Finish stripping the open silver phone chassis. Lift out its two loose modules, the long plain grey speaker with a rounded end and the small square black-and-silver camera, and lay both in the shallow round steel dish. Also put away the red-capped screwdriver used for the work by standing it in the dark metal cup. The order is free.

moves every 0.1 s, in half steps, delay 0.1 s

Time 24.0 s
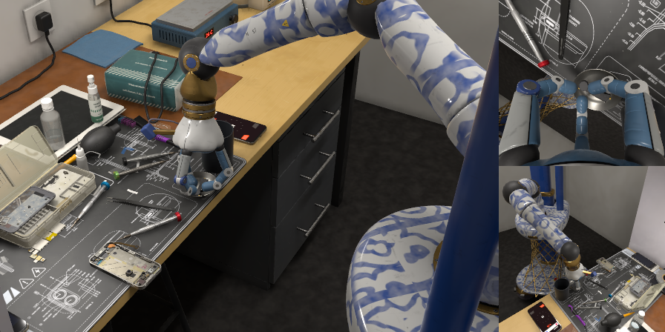C538 R475703487497596472546526585018t500483632i516510632m486509631e547607483

R497474495501494503500
R496464486503492503500t500499501m499500501
R490458472508486502500
R480456456510480503500
R470468436511478504500m499500500
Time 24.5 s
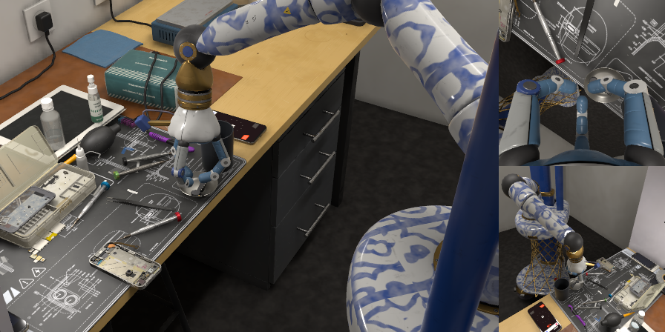C538 R474694483497597476537523590019t500482633i515509633m485509632e548601481

R461484417511478504500
R456496406511476504500e454474458
R453500401511476504500
R453504401511478504500
R456508406510480503500
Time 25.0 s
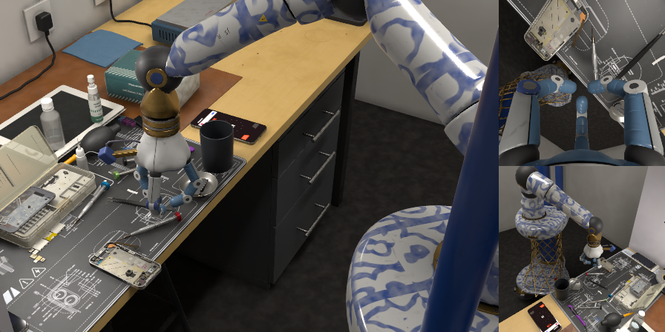C538 R462691460498599486516514598020t500482633i515509633m485509632e538593471

R463512419508482500500
R469514433506486500500
R475512446504490501500
R481510460503492503500
R487508475
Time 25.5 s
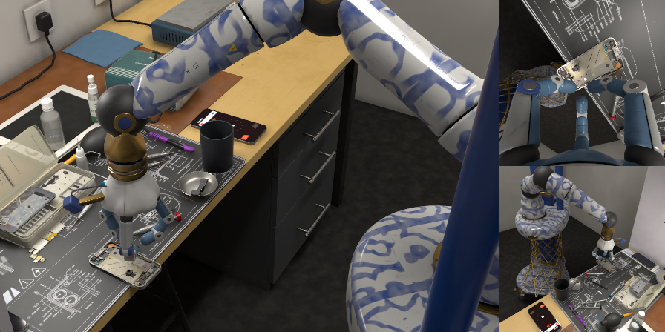C538 R453695441498600492502508600020t500482633i515509633m485509632e526595461

R492506485502498501500
R496502492
hold
hold
hold
R500510500
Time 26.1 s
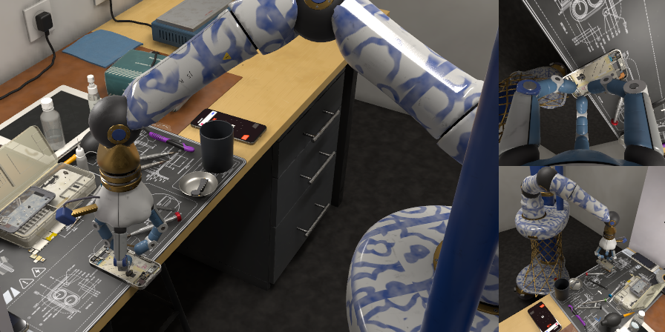C538 R451696438498600494500506600020t500482633i515509633m485509632e523596458

R499522497
R499530497
R499532497
R498528499
R500522500
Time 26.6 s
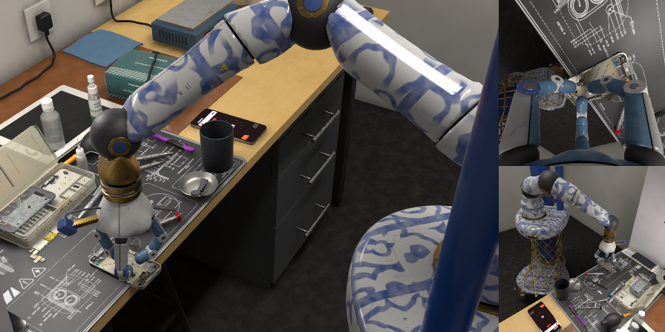C538 R451702438498600493500507600020t500482633i515509633m485509632e521599458

R500514500
R500508500
R500504500
hold
hold
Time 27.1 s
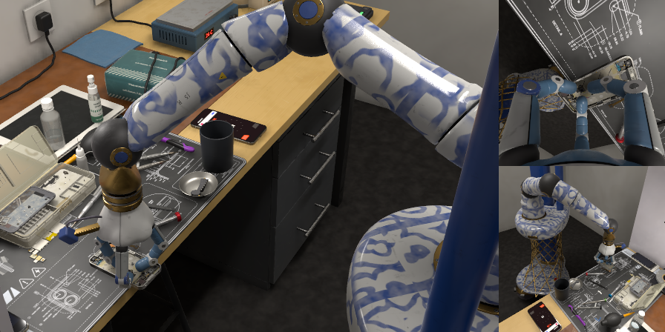C538 R451705438498600493500507600019t500483632i515509633m485509632e520601458

Rt500504501i496497500m504498500
hold
Rt500504501i495497500m504498500
Rt500503501i495497500m504498500
R500502500t500503501i495497500m504498501
Rt500499500i498499499m500500501
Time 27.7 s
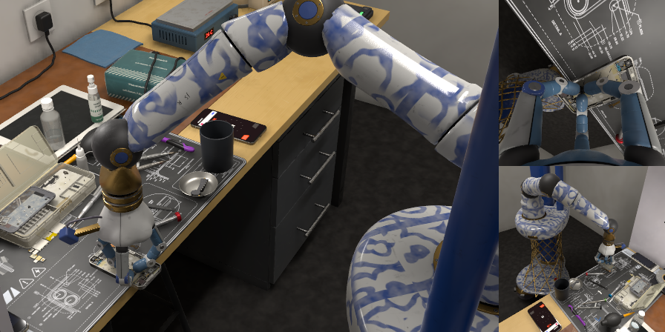C538 R451706438498600493500507600008t500488632i510506633m489506632e520601458

Rt500501498i497499497m503498497
Rt500503497i495498496m505497496
Ri496498497
hold
Rm504497497
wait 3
R500494500
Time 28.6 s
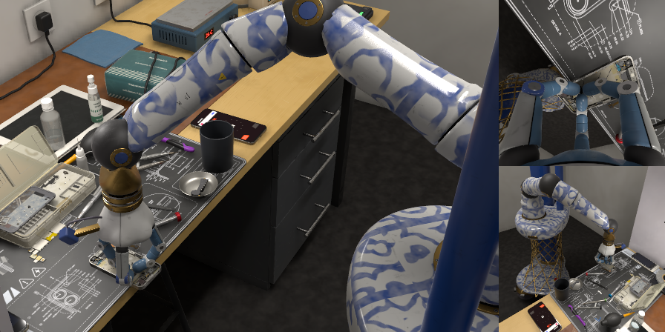C538 R451706438498600494500506600007t500488632i509505632m489506632e520602458

R500488500
R502482501
R502478501
R501478503
R499480502
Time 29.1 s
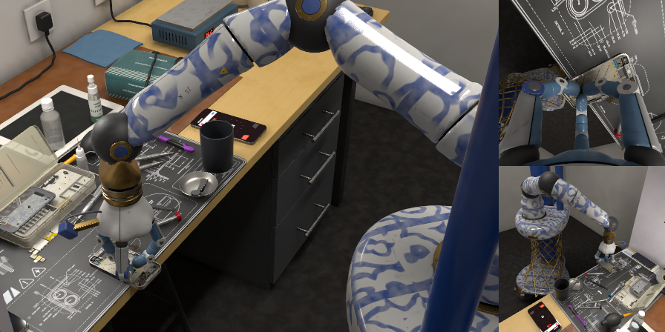C538 R451702438498600494500506600007t500488632i509505632m489506632e521599458

R500486500
hold
hold
hold
R503482505504500501500
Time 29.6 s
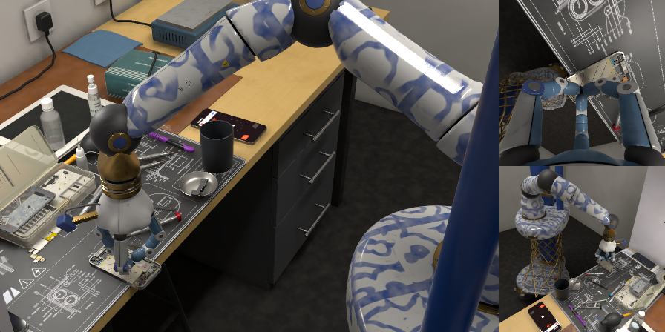C538 R451699438498600494500506600007t500488632i509505632m489506632e522598458

R505466510507500504500
R510456522509502505500e521456494
R516456536509502505500i497498498e528456498
R522466557508500502500e534468513
R527478574e538482527
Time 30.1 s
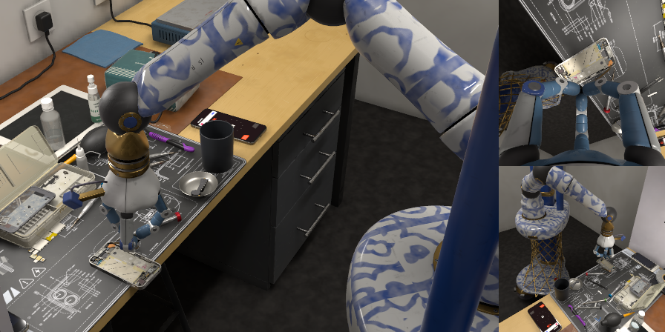C538 R454690445494600501501500600007t500488632i509505632m489506632e527589458

R531490587502500501500
R535498595503500499500
R537500596
R537500596
R536500597503500499500
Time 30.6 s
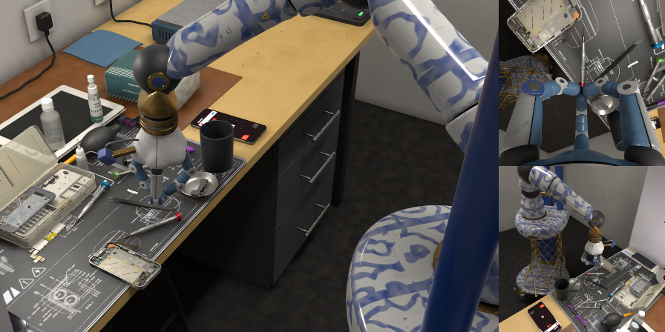C538 R463688469494600502501498600007t500488632i509505632m489506632e538588467

R535504595
R531518581501500498500
R523534566
R512546542
R506550521i498498499m505497496
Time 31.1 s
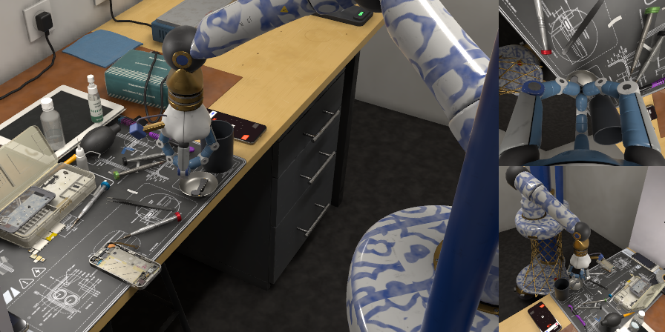C538 R471693491496600502501498600007t500488632i509505632m489506632e545593476

R501544509
R499536504
R498524499e489508496
R498512499502500501500
R500504500
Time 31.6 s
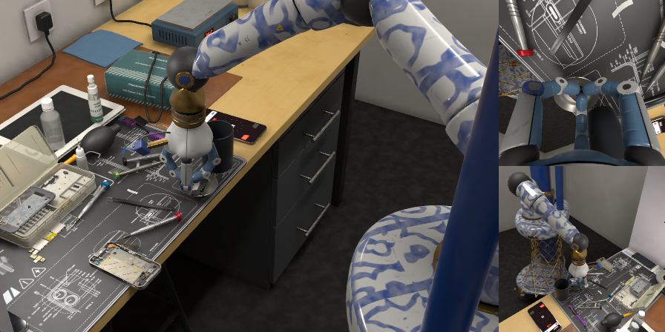C538 R471703493496600503501497600007t500488632i509505633m489506632e543599477

hold
hold
hold
Rt500502499i499499500m502498499
Rt500501500i499500500m501500500
Rt500499500i501501500m499501500
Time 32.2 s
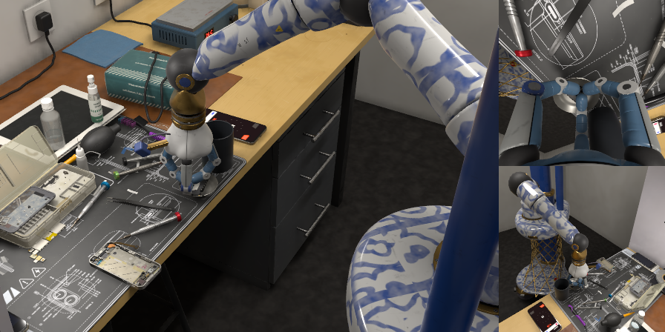C538 R471704493496600503501497600007t500488632i509505633m489506632e543599477

R500498500t500498500i502501500m498501500
Rt500495500i505503500m496502500
hold
hold
hold
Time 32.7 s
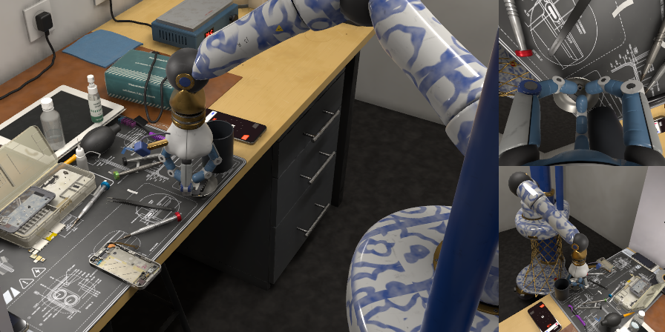C538 R471703493496600503501497600016t500483632i513507632m486508632e543599477

Ri501501500
R501496498
R501490498
R502486501
R503484499499504502500
R501482496501510503500
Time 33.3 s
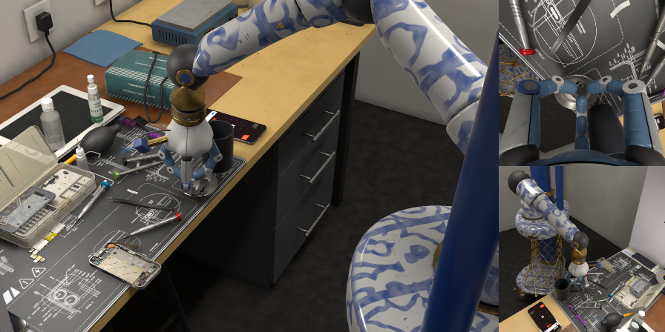C538 R471701493495600503501497600017t500483632i514508633m486508632e543598477

R501476496500516506500
R500472494500522508500
R500472492496528511500
R498476485494534513500
R498478480489538515500
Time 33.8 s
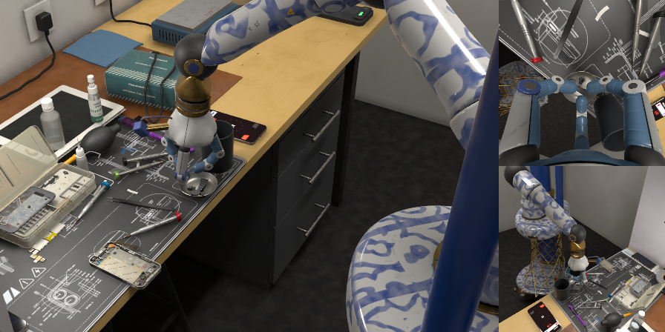C538 R471695491488599504522499598017t500483632i514508633m486508632e547591476

R497484476484538516500
R498492474480538517500
R494496471478536516500
R493500468476536516500
R493504468473534512500
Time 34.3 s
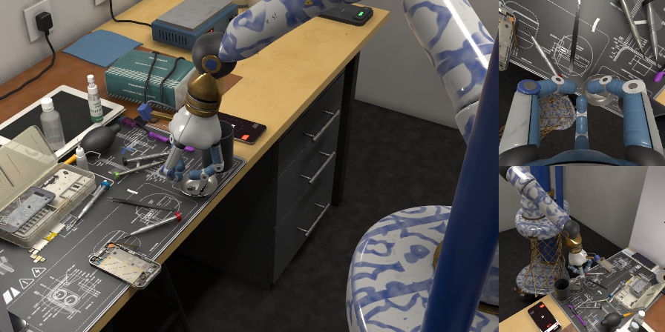C538 R469692483474596495553519582017t500483632i514508633m486508632e553587476

R495508469471532512500
R495510469471532512500e528524525
R495508469474528511500e527530527
R495506475477524507500e526530525
R496506480479518506500
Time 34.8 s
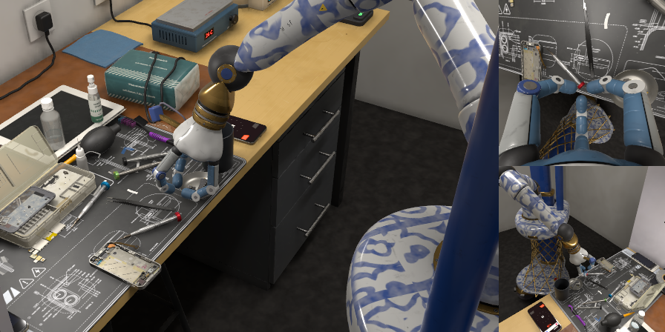C538 R467694474460590481571543556017t500483632i514508633m486508632e559591481

R497504484484514505500
R497504489488510505500
R500502492491506501500
R501502496496504501500
hold
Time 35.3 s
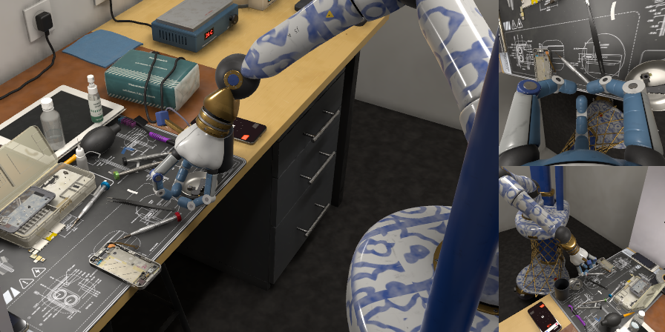C538 R466694471455586475575551542017t500483632i514508633m486508632e562595484

hold
R500498500
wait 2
R495512496t500498500i502501500m498501500
R488524490
R487530488
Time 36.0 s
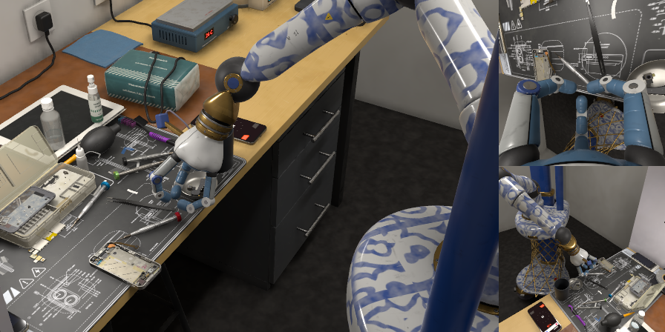C538 R466696470455586475575551542019t500482632i515509633m485508632e562596484

R489532488
R492532493
R495526496
R498518499
R500510500
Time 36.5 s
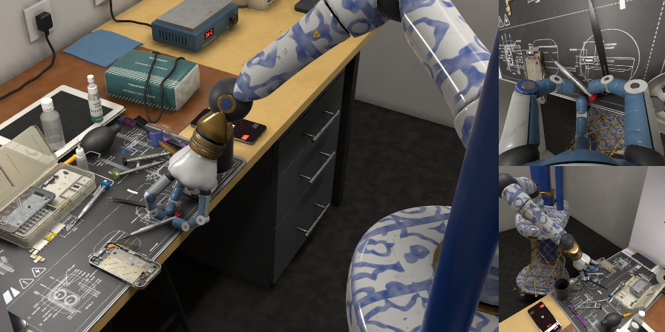C538 R463704468455586475575551542021t500481632i516509633m484509632e557601484

hold
hold
R501504498t500503500i498500501m502499500
R501506498t500505500i496499500m504498500
Rt500505500
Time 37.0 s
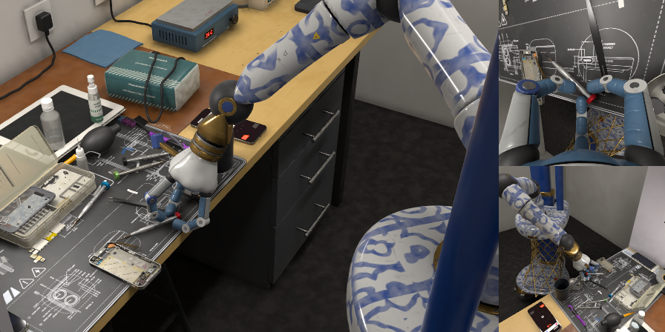C538 R463705468455586476575551542019t500483632i516507632m485508632e556601484

Rt500504500i496499500m504498500
R499504497t500504500i496500501m504498500
Rt500499500i496500501m504498500
Ri496499501m504498500
Rt500500501i499501500m501500500
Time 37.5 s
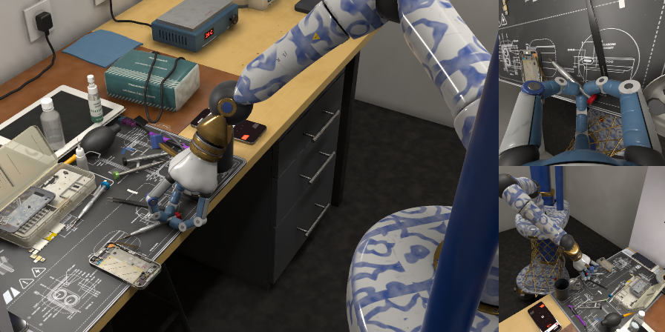C538 R463705468455586476575551542008t500487632i511505632m490505633e556601484

Rt500503499i497500498m503499497
Rt500504498i496500497m504498496
hold
Rm504499498
Rt500502500
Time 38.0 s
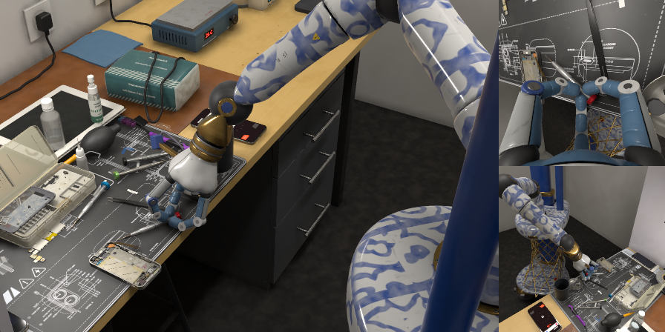C538 R463705468455586476575551542006t500488631i510504632m491504632e556602484

hold
hold
hold
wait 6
Ri495500498m505500498
hold
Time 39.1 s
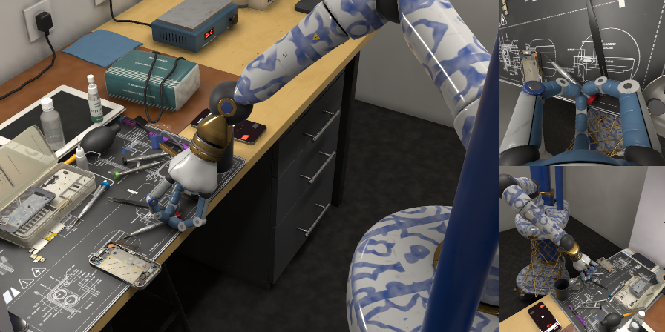C538 R463705468455586476575551542005t500489631i510504632m491504632e556602484

hold
Ri494500496m506500497
Ri493499496
Rt500502499m507499496
hold
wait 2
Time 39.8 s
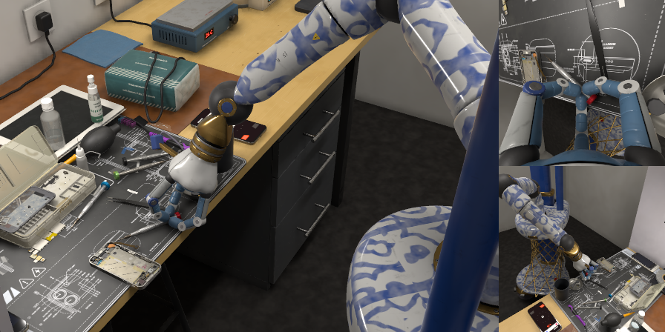C538 R463705468455586476575551542004t500490630i510504632m491505632e556602484

Rt500501500i492500495m508500495
hold
hold
Rt500500501m508500496
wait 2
Rm508500495
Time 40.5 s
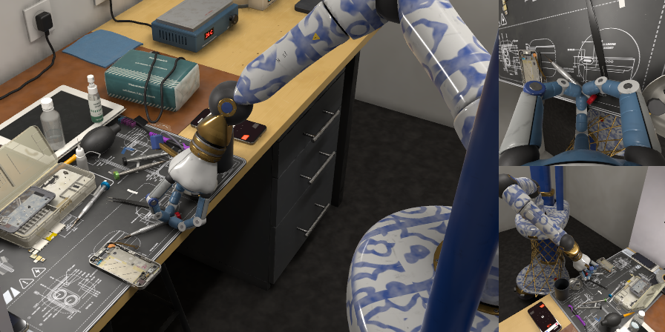C538 R463705468455586476575551542004t500491630i510504632m491505632e556602484

hold
hold
hold
hold
hold
hold
hold
Rt500499502i491500495
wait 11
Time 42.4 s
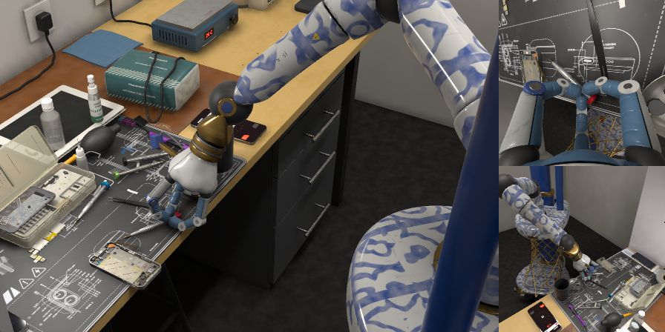C538 R463705468455586476575551542005t500491630i510504632m491505632e556602484

hold
Rt500498503i491500494
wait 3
R501498498
R501490498
R500482500
R502476501
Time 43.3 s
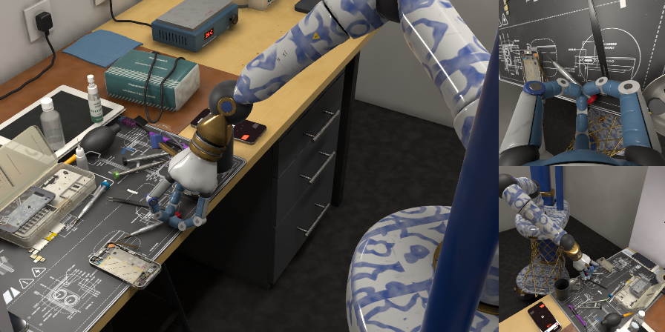C538 R463704468455586475575551542006t500490631i510505632m491506632e556601484

R503468505505496497500
R503462509511492497500
R502474507509494499500
R501490503
hold
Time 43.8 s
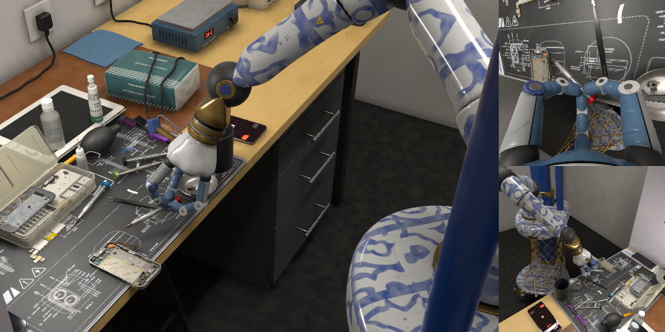C538 R464697469457588479574548547006t500489632i510505632m491506632e558595482

Rt500500499
R502496501503498499500
R505470510511490497500
R510442522521482494500i491498494e505452477
R514426534528474490500e506442468
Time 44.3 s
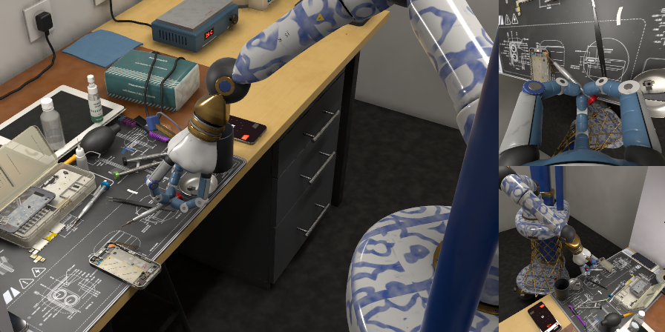C538 R464694470458589480573546551006t500489632i510505632m491506632e558593481

R516420543533470489500
R518422550533468487500
R521428555533468483500
R520434557533466483500
R521440559531466482500m507499496
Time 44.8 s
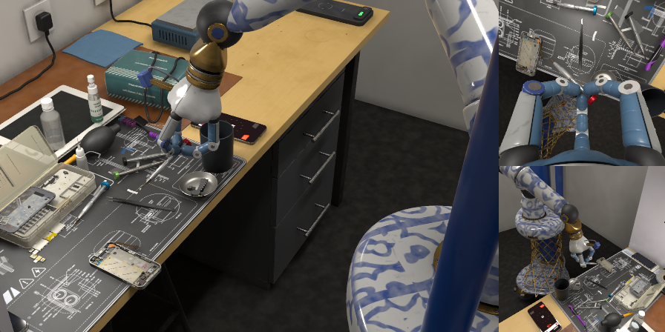C538 R470674483471596498558519579006t500489631i510505632m491506632e560580474

R524446562529466480500
R525454567530466478500
R526464569529466475500
R528474572527468475500
R526486569524472478500
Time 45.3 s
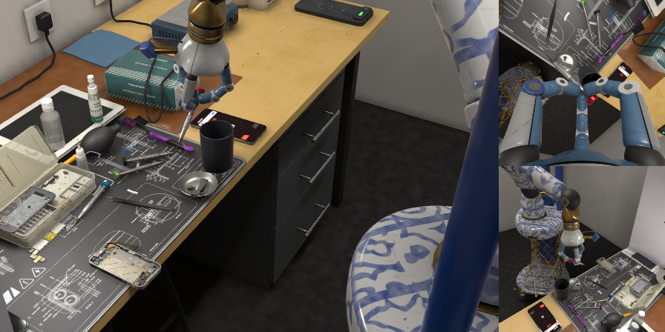C538 R477660501487598517530487594006t500489631i510505632m491506632e560576471

R523494562521474479500
R519500552516480482500
R516504541513484485500
R512504529509488490500
R507502517506494494500
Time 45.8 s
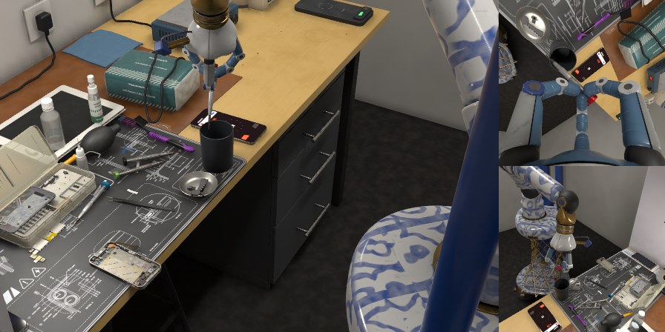C538 R483659517499595532505468595006t500489631i510505632m491506632e558578472

R504500508
hold
Rt500501500
hold
R499502502
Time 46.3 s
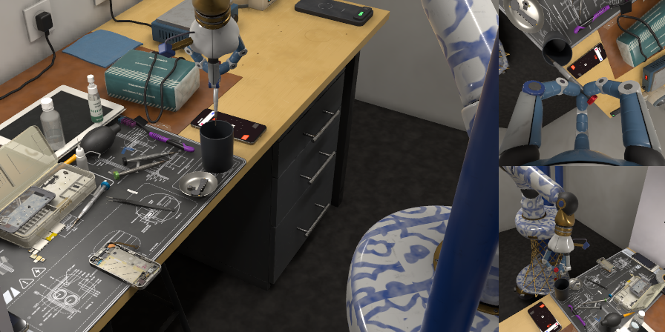C538 R484659519501594534501466594006t500489631i510505632m491506632e558578472

R501510504506502502500
R500522506510502501500
R501534503510502501500
R503544499506502500500
R501552496
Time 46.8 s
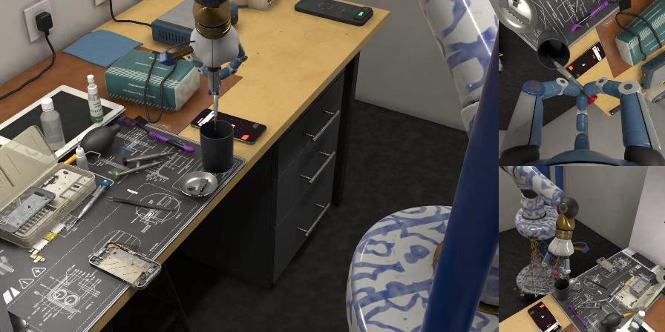C538 R484664520500592539503461592006t500489631i510505632m491506632e557579472

R499558496
R500554494
R500546494
R501536496
R501530498
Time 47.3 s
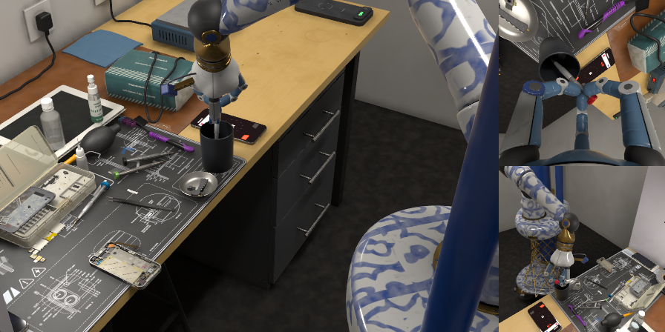C538 R484678519501591540503460591006t500489631i510505632m491506632e554584474

R501520498
R501512498
hold
hold
hold
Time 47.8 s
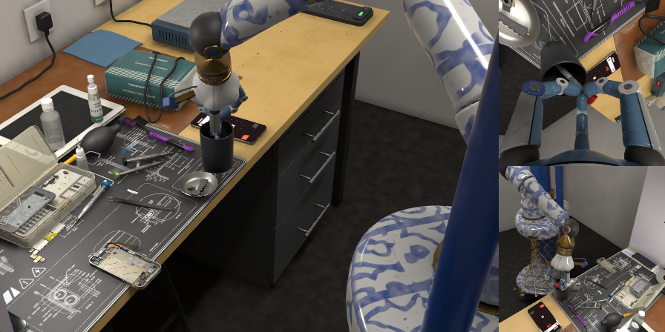C538 R484683519501591540503460591006t500489631i510505632m491506632e553586475

R500502500
R500506500
R500506500
R500504500
hold
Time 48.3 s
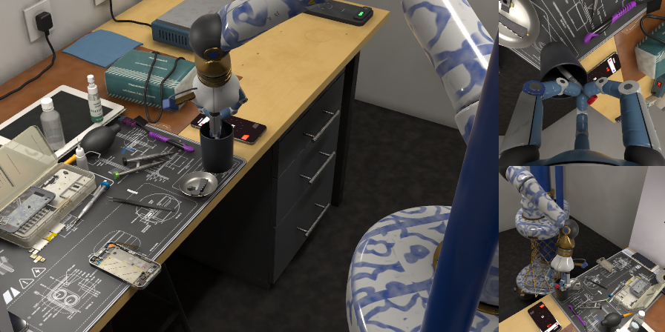C538 R484684519501591540503460591006t500489631i510505632m491506632e552586475

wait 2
Ri495499497m504500498
R501496498i499500500m501500500
R501494498t500499500i501500500m499500500
R501492498t500498500i502501500m498501500
R501488498t500497500
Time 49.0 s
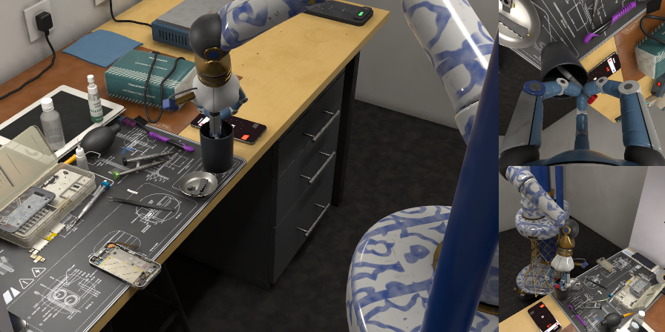C538 R484684518501591540503460591007t500489631i511505632m490506632e552586475

R501484496t500496500i502502500m498502500
R499478496t500491500i507505500m492505500
R499472496t500486501i512507500m487507500
R500466492t500484503i515509503m484509502
R503464490502500501500t500485507i516510509m484509509
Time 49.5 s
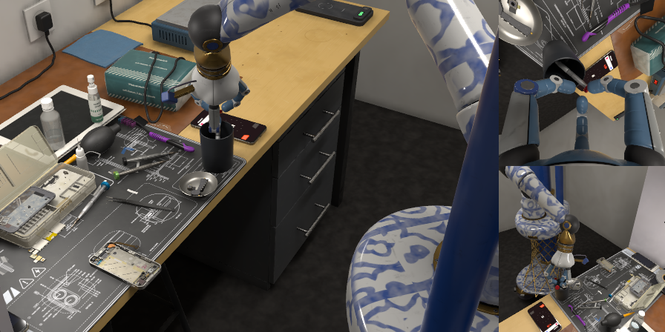C538 R484679517500591540503460591026t500478632i518510632m483510632e554583474

R506458487504500501500t500483513i516509513m487508512
R512456483503500503500t500483511i516509510m486508510
R522454476507498504500t500482506i515509505m484509506
R530456470513498506500t500485502i513508502m484509503
R534462467515500507500
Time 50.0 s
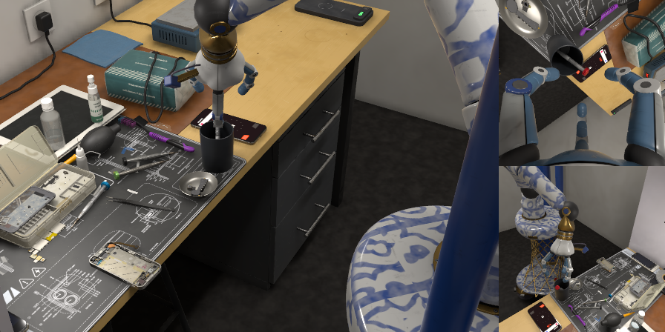C538 R487667513498590544504456590081t500451647i543525646m459524646e559574468

R535472469515500507500t500495500m495503500
R533480475513498506500t500498500
R530482478509498505500
R522486482507500504500
R517488486507500504500
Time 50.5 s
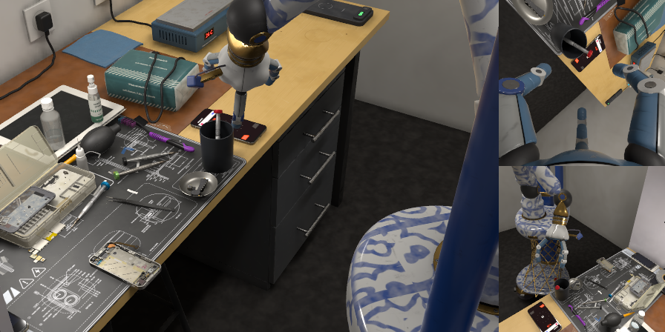C538 R495660506491583555505445583103t500441647i551530647m448530647e566561456

R509494492
R503498497
hold
hold
hold
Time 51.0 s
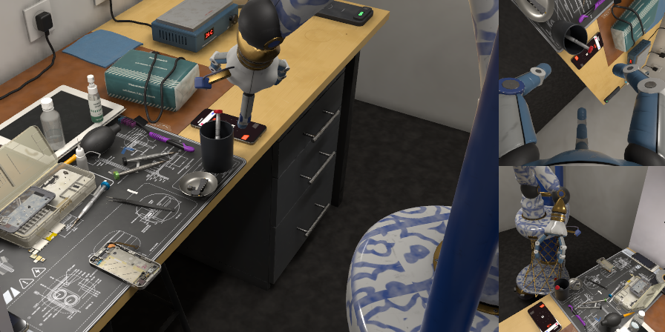C538 R498658504489581558506443582103t500441647i551530647m448530647e568558452

hold
hold
hold
hold
hold
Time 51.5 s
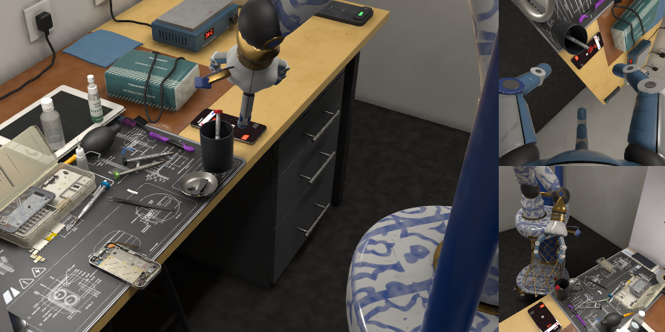C538 R498658504489581558506443582103t500441647i551530647m448530647e568558452

hold
hold
hold
hold
hold
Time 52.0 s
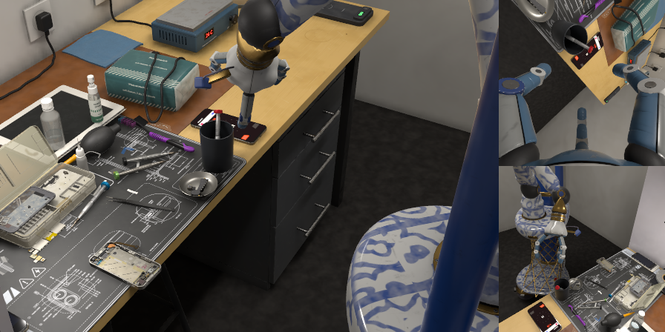C538 R498658504489581558506443582103t500441647i551530647m448530647e568558452

done
